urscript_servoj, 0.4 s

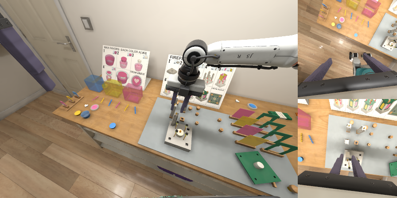R joints 109 36 -108 104 -77 80 -94, 446 -151 169, 1 0 -100, -37 -93 0, 34. L joints 156 57 -118 108 -49 108 -121, 330 290 403, 0 0 -100, 18 -98 0, 128. Torso joints 372. Base. Camera 150 -3 542, 70 -3 -71, -4 -100 0
servoj([1.8979, 0.6304, -1.8835, 1.8171, -1.3495, 1.4000, -1.6345]) # right
rq_move(187) # right
servoj([2.7175, 0.9969, -2.0642, 1.8892, -0.8618, 1.8793, -2.1069]) # left
rq_move(0) # left
set_torso([0.372])
set_base([0.000, 0.000, 0.0000])

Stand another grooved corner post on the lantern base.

servoj([1.8366, 0.5564, -1.8705, 1.5631, -1.3448, 1.4217, -1.8060]) # right
servoj([2.7185, 0.9974, -2.0639, 1.8898, -0.8614, 1.8797, -2.1064]) # left
set_base([0.000, 0.000, -0.0001])
